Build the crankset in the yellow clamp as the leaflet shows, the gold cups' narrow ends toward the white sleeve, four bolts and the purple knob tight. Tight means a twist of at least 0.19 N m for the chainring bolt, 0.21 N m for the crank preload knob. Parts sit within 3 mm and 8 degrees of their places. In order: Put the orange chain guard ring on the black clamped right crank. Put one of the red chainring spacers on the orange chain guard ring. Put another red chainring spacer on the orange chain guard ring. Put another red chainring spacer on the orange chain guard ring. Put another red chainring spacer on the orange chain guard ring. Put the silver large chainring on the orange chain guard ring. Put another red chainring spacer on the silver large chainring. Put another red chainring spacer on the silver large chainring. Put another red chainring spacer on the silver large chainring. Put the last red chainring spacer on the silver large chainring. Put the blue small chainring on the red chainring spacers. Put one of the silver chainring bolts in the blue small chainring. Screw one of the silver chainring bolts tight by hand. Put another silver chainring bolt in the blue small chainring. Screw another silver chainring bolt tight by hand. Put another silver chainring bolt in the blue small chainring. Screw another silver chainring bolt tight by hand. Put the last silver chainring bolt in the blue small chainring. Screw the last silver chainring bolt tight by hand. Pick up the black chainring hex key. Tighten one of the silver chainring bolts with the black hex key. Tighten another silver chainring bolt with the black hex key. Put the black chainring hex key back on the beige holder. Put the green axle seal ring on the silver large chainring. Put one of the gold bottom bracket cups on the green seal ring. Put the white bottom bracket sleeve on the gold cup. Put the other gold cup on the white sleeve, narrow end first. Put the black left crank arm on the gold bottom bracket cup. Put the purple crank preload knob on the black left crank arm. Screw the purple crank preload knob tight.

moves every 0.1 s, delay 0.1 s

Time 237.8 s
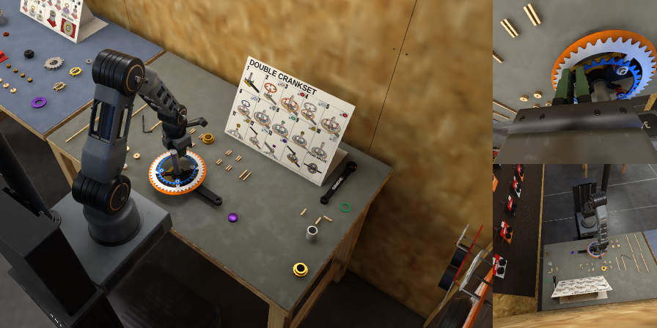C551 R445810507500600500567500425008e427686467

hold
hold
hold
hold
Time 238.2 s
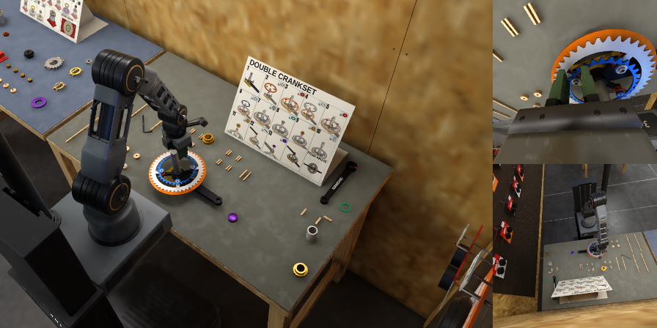C551 R445809507499600500567501425022e426686467

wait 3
R500501501
hold
R500501500
hold
hold
R499491500
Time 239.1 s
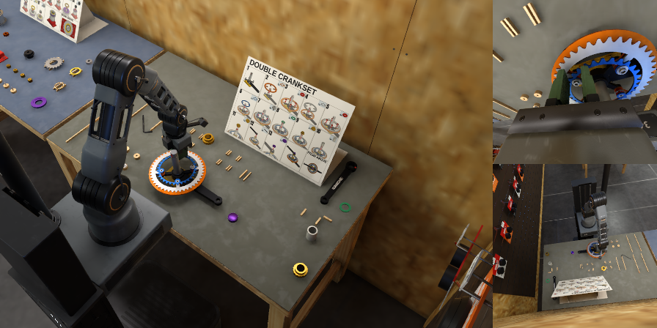C551 R445810507499600500567501425022e427686468

R498482500
R490479501500496499500
R480483502500491500500
R465491505500485500500
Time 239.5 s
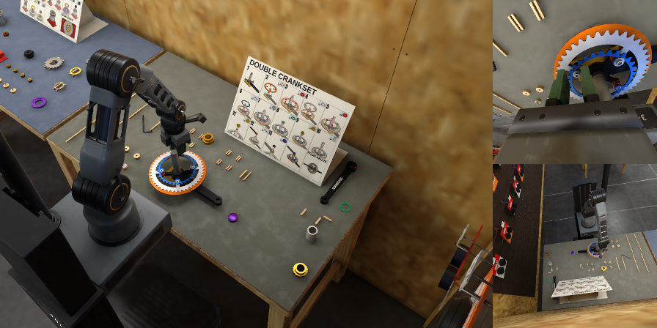C551 R444804507500600500568500427022e424683463

R454499506499480500500
R447506507499476500500
R445510507500475500500
R445512507500476500500
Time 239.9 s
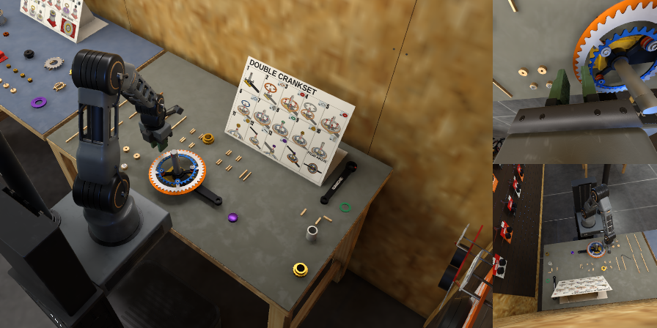C551 R426803509500600500585499448022e415682463

R447513507500477501500
R455514506500480501500
R465515504500484501500
R480515503500491501500
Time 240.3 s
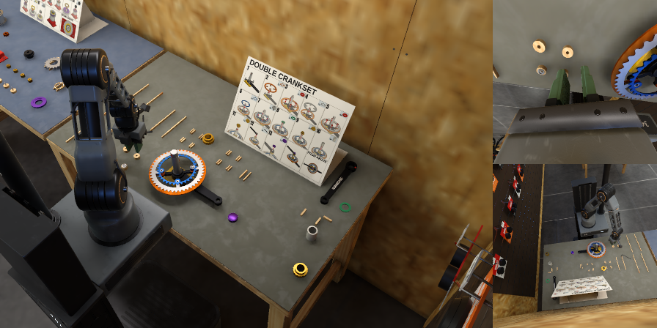C551 R403809512501600500598499481022e404685470

R491515502500496501500
R498510500
hold
hold
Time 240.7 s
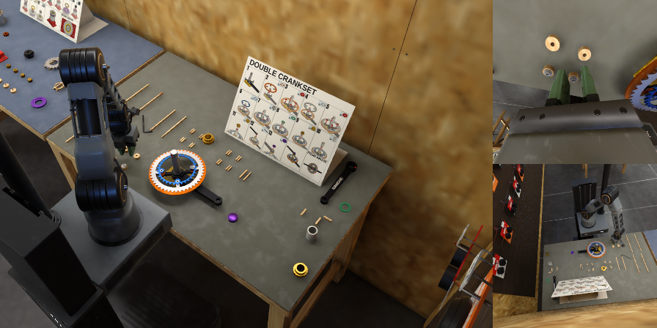C551 R399814512500600499599500487022e403688473

hold
B499500500
B493500500
B485500500
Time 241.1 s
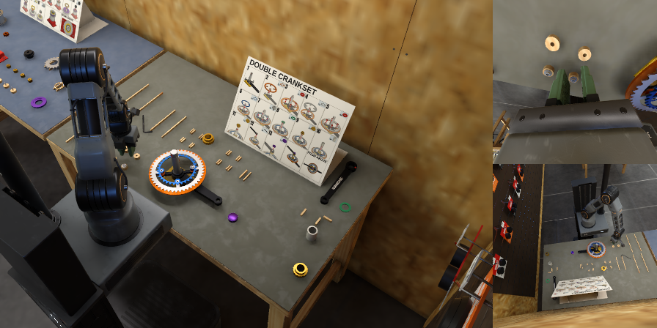C551 R399814512500600499599500487022e403688473

B482500500
B488500500
hold
R501501502500500500500
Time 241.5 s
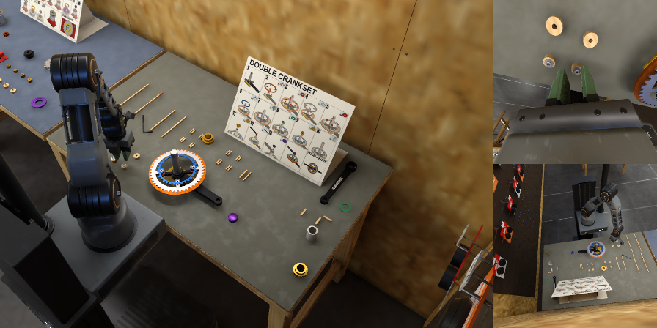C551 R395814507500600500599500487022e400688468

hold
hold
hold
hold
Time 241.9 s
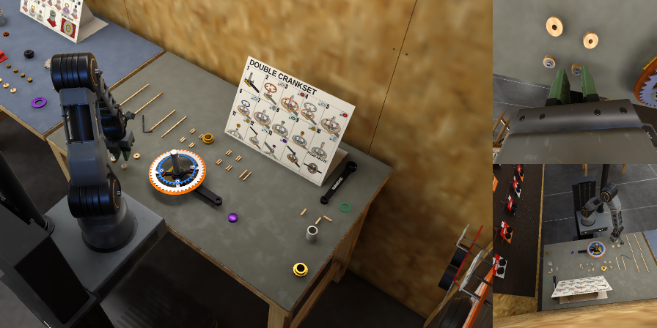C551 R396814508500600500599500487022e400688469

R500505500
R500510499
R501508500
R501503500
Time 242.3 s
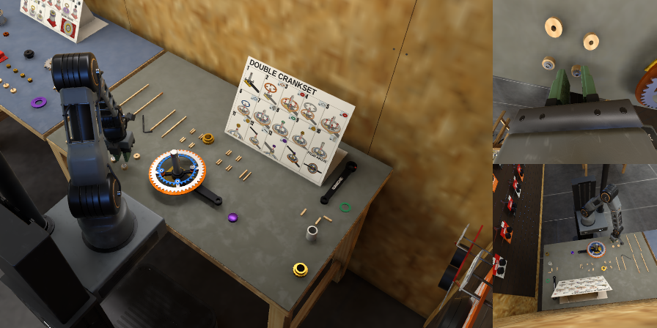C551 R396816507500600500599500487022e399689470

hold
hold
hold
R500501500501500500492
R500503500
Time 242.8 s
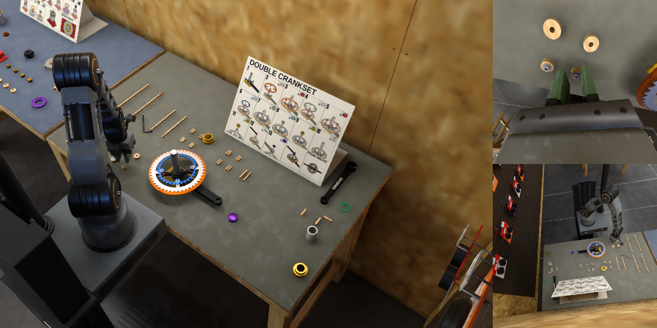C551 R396817508500600500599500487022e400690471

R501505500
R501506500
R501506500
R500505500
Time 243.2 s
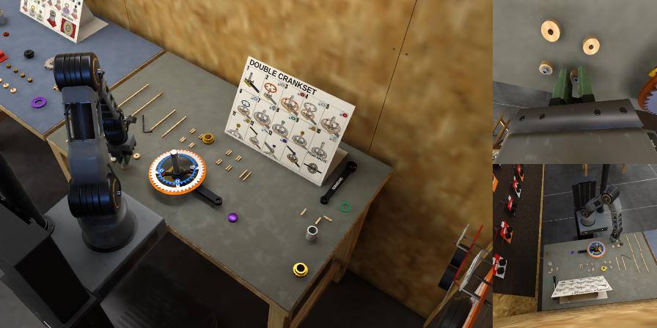C551 R396819507500600500599500487014e399691472

R500505500
R500505500
R500505500
R500505500
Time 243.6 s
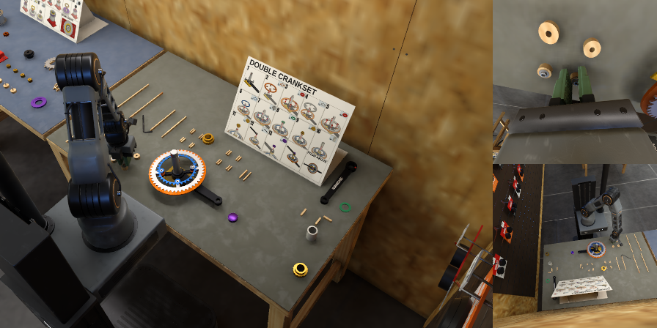C551 R396821507500600500599500487014e399692474

R500505500
R500500500
hold
hold
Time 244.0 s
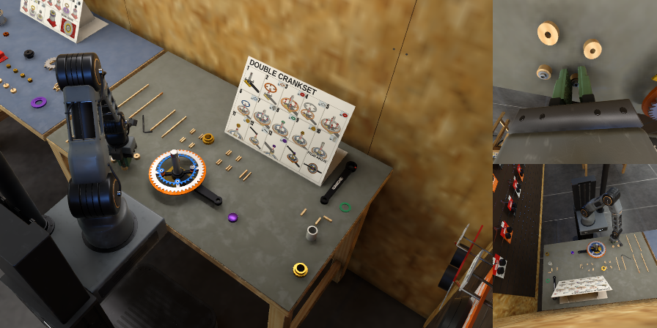C551 R396822507500600500599500487014e399693475

hold
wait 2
R500500500500500500486
hold
hold
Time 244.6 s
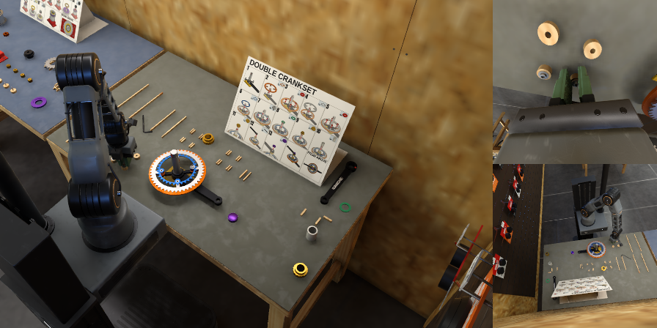C551 R396822507500600500599500487014e399693475

hold
hold
hold
R500490500
R501479499500498500500
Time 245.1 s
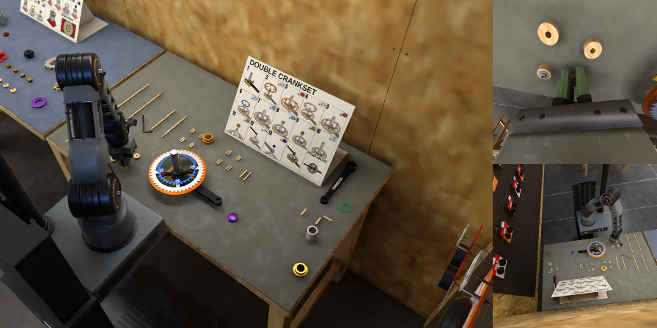C551 R396822507500600500599500487008e399693475

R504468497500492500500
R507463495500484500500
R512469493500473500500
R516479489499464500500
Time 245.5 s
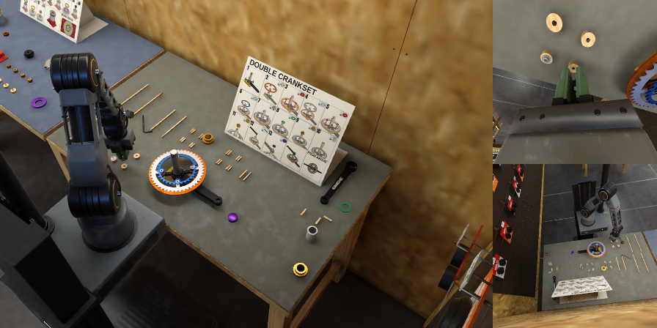C551 R397810507500600501600500499008e401685464

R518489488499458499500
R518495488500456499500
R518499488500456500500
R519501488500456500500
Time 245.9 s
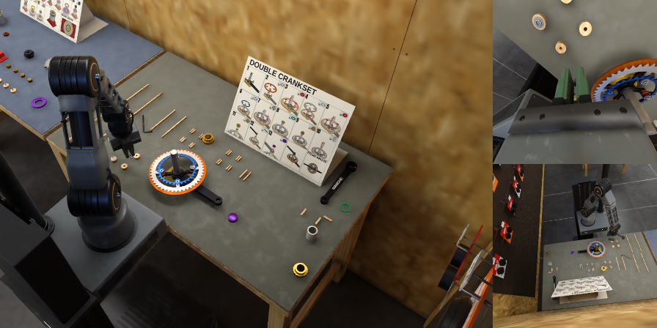C551 R405803502500600500585500553009e405681457

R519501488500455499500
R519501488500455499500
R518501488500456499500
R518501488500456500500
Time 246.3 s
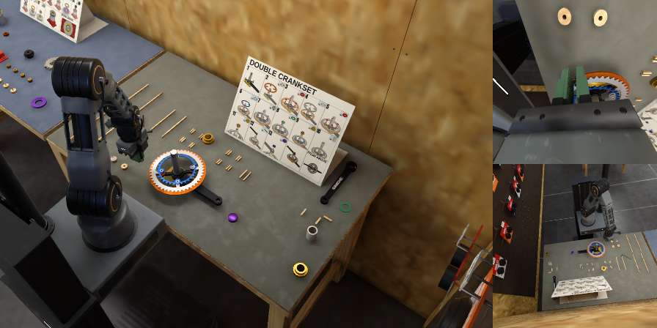C551 R413804496499600500528500596008e409680454

R519501488500455499500
R519501488500455499500
R519501488500455499500
R518501488500457500500
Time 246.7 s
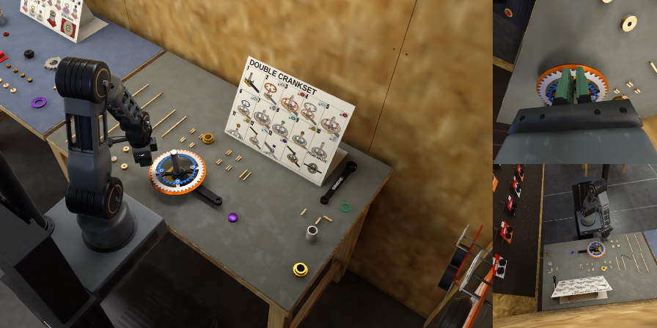C551 R421804491500600500464499593008e412679452

R516501489500461500500
R514501491500466499500
R510500493500475499500
R507500495500484500500
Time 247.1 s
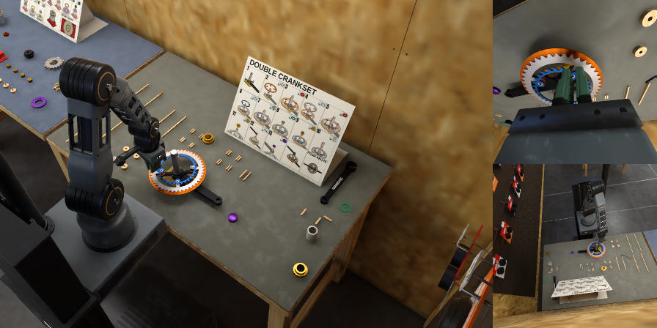C551 R427805487500600501424499565008e414679450

R503500498500492500500
hold
R500500500
hold
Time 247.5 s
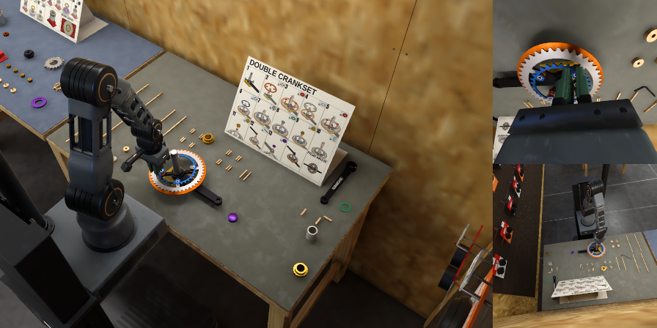C551 R429805486500600500415500553008e415679450

hold
hold
hold
R500501500
R501503501
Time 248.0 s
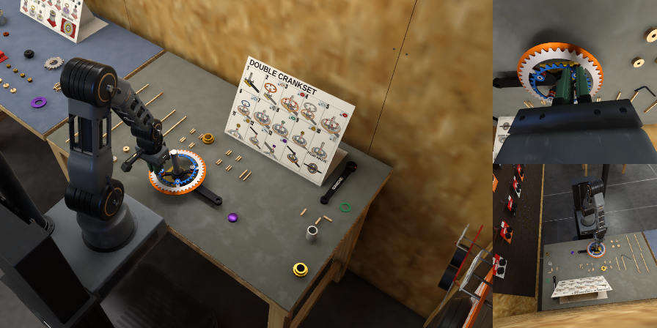C551 R429805486500600500415500553008e415679450

R501505502
R501506502
R501506501
R501504500
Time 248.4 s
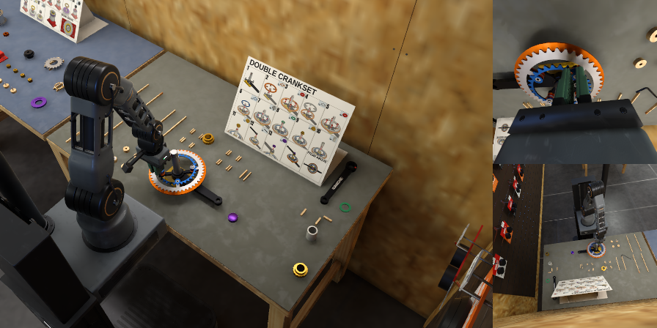C551 R429807487500600500415500553008e416680452

R500504500
R500504500
R500504500
R500504500
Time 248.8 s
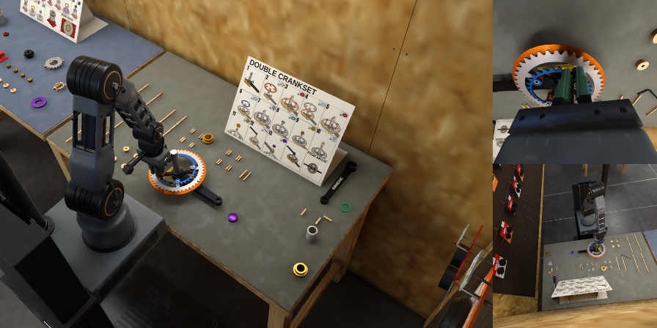C551 R429809487500600500415500553008e417681454

R500503500
R500500500
hold
hold
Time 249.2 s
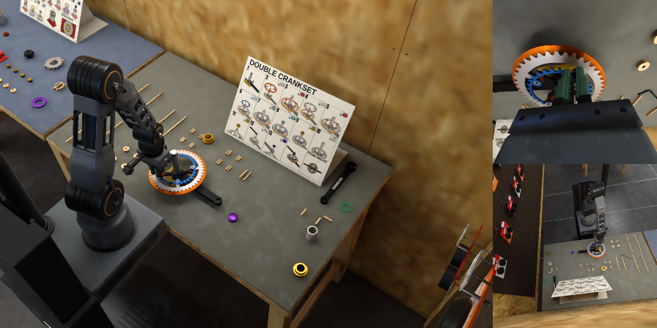C551 R429809487500600500415500553008e417681454

hold
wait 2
R499500501499515500500
R497500503499530500500
R497500504500543500500
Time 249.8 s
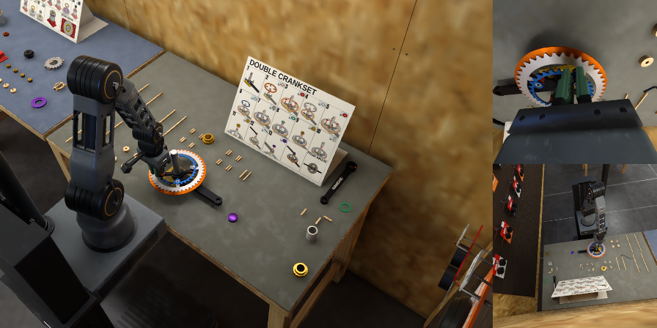C551 R429809487500600500428500570008e416681455

R497500506501551500500
R498500507500556500500
R499500508500557500500
R501500508500557500500
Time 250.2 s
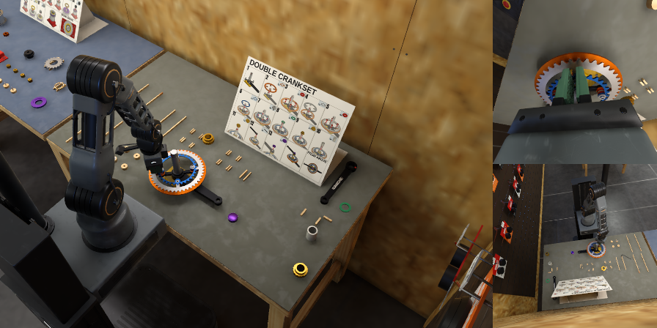C551 R428809489500600500488500599008e416681456

R502500507501556500500
R503500507501553500500
R504500505500547500500
R503500503500529500500
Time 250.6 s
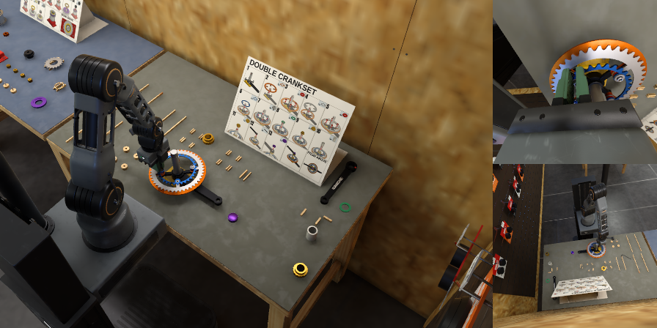C551 R429809493500600500568500574008e416682458

R501500501500511500500
hold
hold
R501500500500500500510
R500500499500497500506
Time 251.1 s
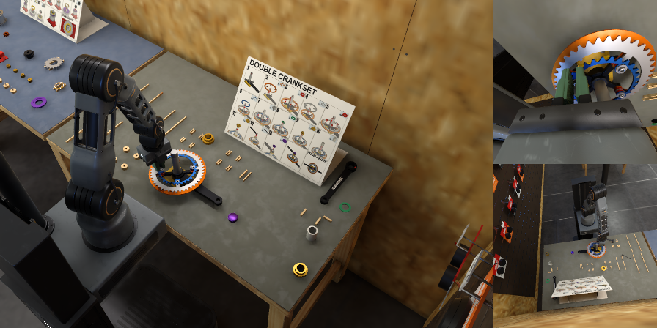C551 R429809493500600500575500567008e417682458

R499500498500485500500
R498500497500471500500
R498499496500458500500
R498499494500449500500
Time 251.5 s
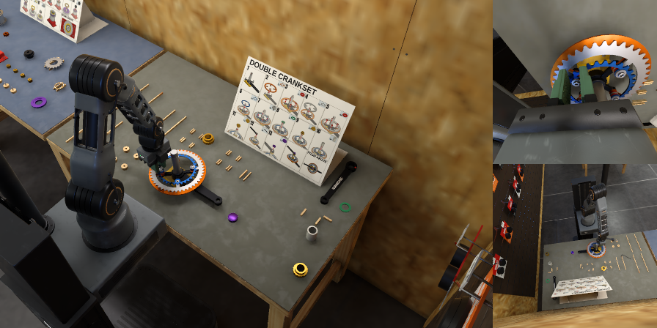C551 R429809492500600500559500581018e416682457

R498500493500445500500
R499500492500444500500
R501500493500443500500
R503500493500443500500
